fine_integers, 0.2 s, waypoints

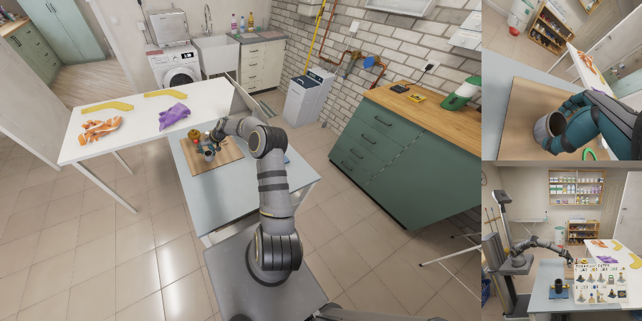R 611 22 57, 0 0 -100, 68 74 0, 50, tips 13 9 105, 17 71 106, 3 72 105. Base. Head -26 50. Camera 9 125 695, 58 -28 -77, -44 -90 0
61082,2182,5656,11417,29258,-57,4996,1318,872,10470,1727,7093,10550,326,7163,10531,0,0,0,-4539,8720

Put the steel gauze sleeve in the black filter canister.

61061,2140,5349,11421,29252,-61,4226,1317,1254,10470,1727,6645,10550,326,6657,10531,2,-6,0,-4521,8718
